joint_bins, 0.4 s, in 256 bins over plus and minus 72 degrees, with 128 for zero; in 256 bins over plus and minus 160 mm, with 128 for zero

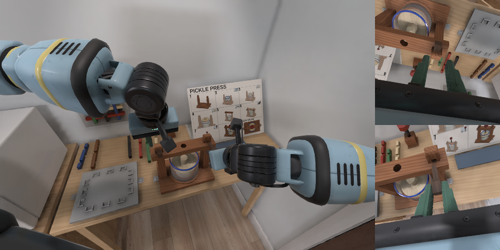R joints 105 28 -96 120 -142 68 76, 499 -3 202, 64 34 -69, 47 -88 0, 17. L joints 134 38 -106 121 89 -86 109, 446 175 270, 27 15 -95, -48 88 0, 30. Torso joints 465. Base. Camera 159 19 593, 75 17 -64, 22 -98 0

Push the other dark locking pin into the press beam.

127 127 128 124 129 125 126 0 128 128 128 128 128 128 128 69 128 128 128 128
